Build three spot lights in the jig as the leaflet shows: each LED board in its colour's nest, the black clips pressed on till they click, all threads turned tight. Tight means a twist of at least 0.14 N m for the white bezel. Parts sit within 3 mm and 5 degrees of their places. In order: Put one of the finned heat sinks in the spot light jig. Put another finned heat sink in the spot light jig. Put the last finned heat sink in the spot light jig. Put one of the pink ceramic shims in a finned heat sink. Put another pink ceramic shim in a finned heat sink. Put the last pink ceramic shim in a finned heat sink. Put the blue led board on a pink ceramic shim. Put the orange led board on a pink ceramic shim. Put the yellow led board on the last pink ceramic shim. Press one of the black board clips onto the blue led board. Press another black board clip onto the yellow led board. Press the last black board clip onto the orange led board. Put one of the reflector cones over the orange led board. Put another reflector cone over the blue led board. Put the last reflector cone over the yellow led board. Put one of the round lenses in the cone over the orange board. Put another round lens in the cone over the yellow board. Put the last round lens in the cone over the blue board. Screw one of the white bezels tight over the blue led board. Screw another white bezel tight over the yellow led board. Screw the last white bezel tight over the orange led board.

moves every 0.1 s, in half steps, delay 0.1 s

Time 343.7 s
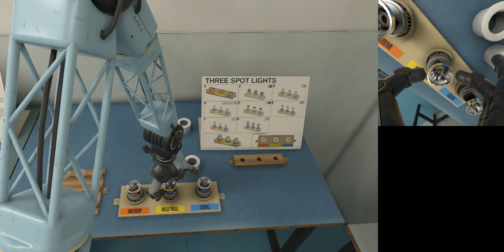C546 R487701374503600503565496576052t500461660i530604671m500536662r470607671e468521341

Ri500512492r500513489
R499494498i500509494r500510492
R499486498i500507494r500506495
R498478500i500506495
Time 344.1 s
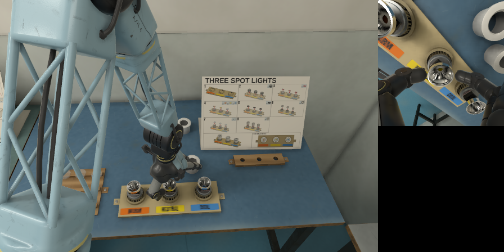C546 R487700374503600503565496576050t500462659i530619661m500536662r470622659e468521340

R496474501i500505496
R482472506500494500500i500503498
R460470511500488500500
R427478521498476501500
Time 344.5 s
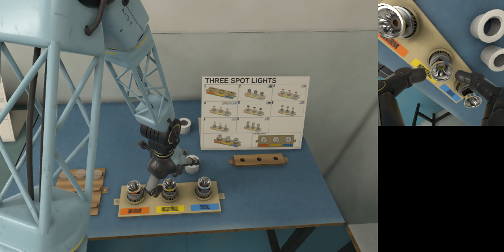C546 R484695374503600503563496577050t500462659i530625657m500536662r470624657e465518336

R401488527498468501500
R385498531498462500500
R383500532498462500500
R381500532498462501500
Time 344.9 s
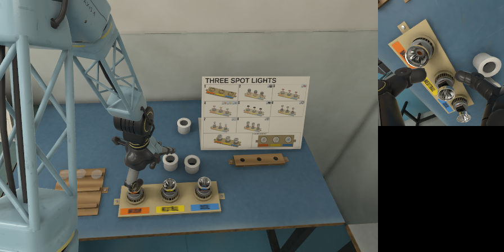C546 R464692380502600502544497590050t500462659i530625657m500536662r470624657e453516335

R383500531498462501500
R383500532498460501500
R383500531498460501500
R385508533500462502500
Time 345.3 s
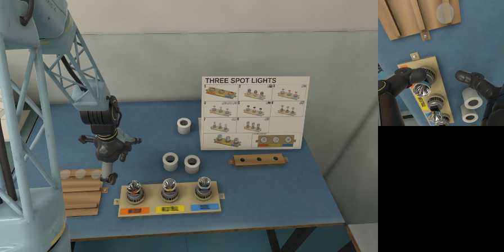C546 R439692386501600501517499598050t500462659i530625657m500536662r470624657e440518337

R391520531500464502500
R416544522500472502500
R447560514500484502500
R478558507
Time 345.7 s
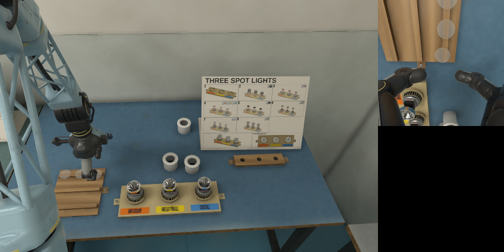C546 R419699392501600500494500600050t500462659i530625657m500536662r470624657e430523343

R493544502501498502500
R500528500
R502516499
hold
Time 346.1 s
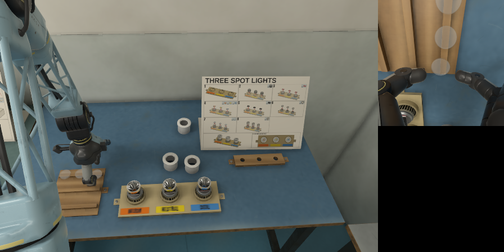C546 R418707392500600500493500600050t500462659i530625657m500536662r470624657e428530350

hold
hold
hold
R498506500t500502499m500498499
R498512500t500502500m500499500
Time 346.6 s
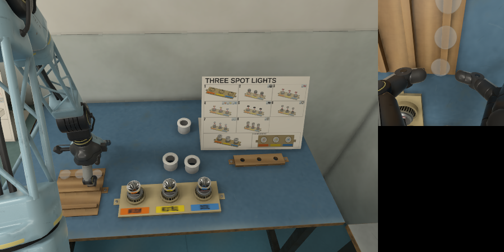C546 R418707392500600500493500600050t500462659i530625657m500536662r470624657e428530351

R498516500t500503499i500498501m500497499r500499501
R500518500t500501499i500500499m500499499r500501500
R500514500t500503499i500501499m500497499
R500510500t500501499i500501500m500497499r500499501
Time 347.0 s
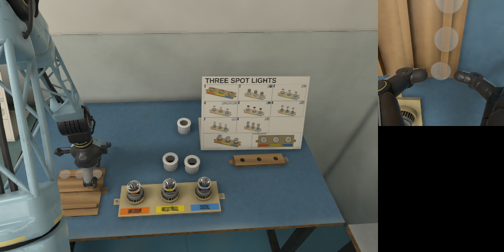C546 R417711392500600500493500600045t500464658i530623658m500533660r470625657e427532353

Rt500499500i500501500m500498500r500499500
Rt500500499
Rt500502500r500503497
hold
